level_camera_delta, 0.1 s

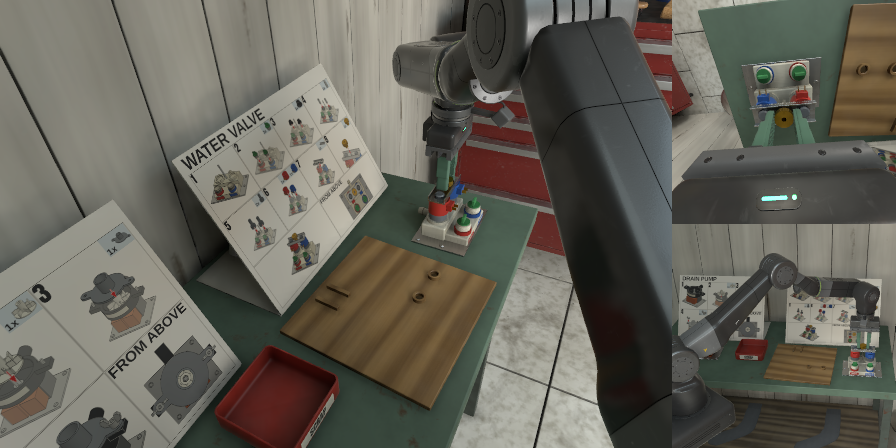R 172 488 738, 0 100 0, -50 0 -87, 25. Camera 596, -4 62 78, 100 7 0

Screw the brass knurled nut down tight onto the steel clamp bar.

R500500500500502500511
